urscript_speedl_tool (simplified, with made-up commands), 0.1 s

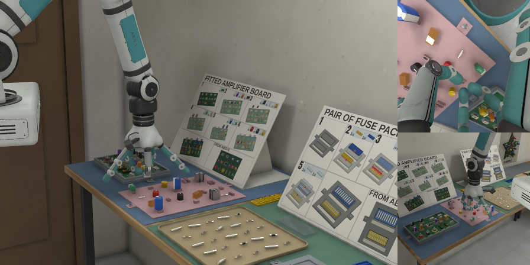R -150 595 1675, 0 100 0, -29 0 96, 14, tips 0 -15 133, 112 -37 130, 9 12 133, -9 12 132, -113 -36 129. Base. Camera 650, 0 27 96, 100 0 0

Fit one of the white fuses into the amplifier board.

speedl(in_tool([0.012, -0.045, 0.035, 0.00, 0.01, -0.35]), a=5)
rq_move(232)
set_thumb([0.000, 0.000, 0.000])
set_index([0.000, 0.000, 0.000])
set_middle([0.000, 0.000, 0.000])
set_ring([0.000, 0.000, 0.000])
set_little([0.000, 0.000, 0.000])
set_base([0.000, 0.000, 0.00])
